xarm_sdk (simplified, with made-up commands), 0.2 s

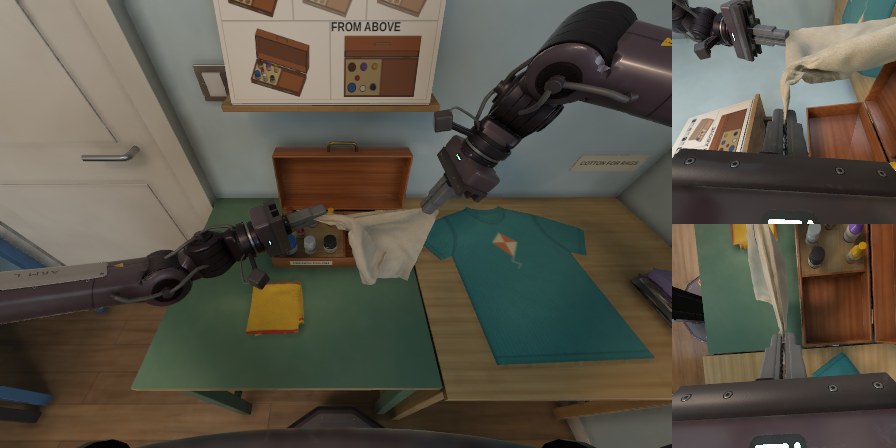R 485 -180 1092, 0 38 -92, 100 1 0, 3. L 478 33 1080, 42 -90 7, 15 -1 -99, 2. Base. Head 0 48. Camera 135 0 1432, 67 0 -75, 0 -100 0
right.set_servo_cartesian([485.4, -180.1, 1092.4, -179.9, -22.6, 90.3])
right.set_gripper_position(23)
left.set_servo_cartesian([478.3, 32.8, 1079.6, -86.0, 7.6, -154.5])
left.set_gripper_position(15)
base.move(0.0, 0.0, 0.0)
head.move(0.0, 48.0)

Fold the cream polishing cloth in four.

right.set_servo_cartesian([478.8, -177.2, 1106.7, -180.0, -22.2, 90.2])
right.set_gripper_position(35)
left.set_servo_cartesian([473.7, 29.7, 1076.4, -88.6, 2.2, -155.2])
left.set_gripper_position(0)
base.move(0.0, -0.1, 0.0)
